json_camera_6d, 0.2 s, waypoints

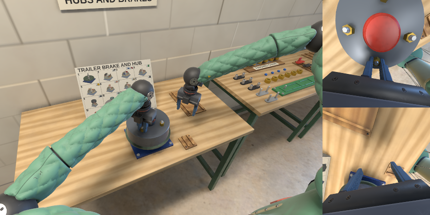R 133 14 963, -6 75 66, 86 37 -34, 80. L -85 95 813, -6 75 66, 90 32 -28, 18. Base. Camera 757, 6 -75 -66
{"right": {"position": [0.133, 0.014, 0.963], "rotation": [0.502, -0.551, 0.667, 0.863, 0.372, -0.343], "gripper": 0.080}, "left": {"position": [-0.085, 0.095, 0.813], "rotation": [0.426, -0.575, 0.699, 0.903, 0.323, -0.285], "gripper": 0.018}, "base": [0.000, 0.000, 0.000]}

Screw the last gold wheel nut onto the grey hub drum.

{"right": {"position": [0.133, 0.015, 0.963], "rotation": [0.502, -0.551, 0.667, 0.863, 0.372, -0.343], "gripper": 0.080}, "left": {"position": [-0.083, 0.095, 0.813], "rotation": [0.074, -0.652, 0.755, 0.995, 0.095, -0.016], "gripper": 0.029}, "base": [0.000, 0.000, 0.000]}
